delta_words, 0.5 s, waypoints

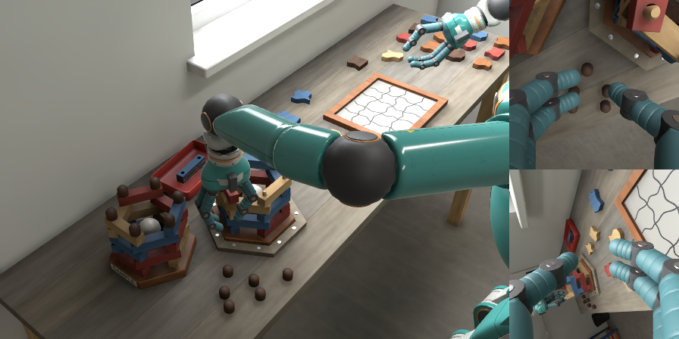R 385 726 1297, -86 51 -8, 51 86 5, 28, tips 0 -23 146, 12 22 147, -12 22 147. L -55 792 793, -1 100 -1, 93 1 37, 25, tips 0 22 145, 12 -21 147, -12 -20 147. Base. Camera 924, 0 65 76, 100 0 0

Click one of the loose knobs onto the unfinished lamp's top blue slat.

R away 1t500500500i500500500m500500500 L right 1 down 76 near 26 open 1t500500500i500500500m500500500
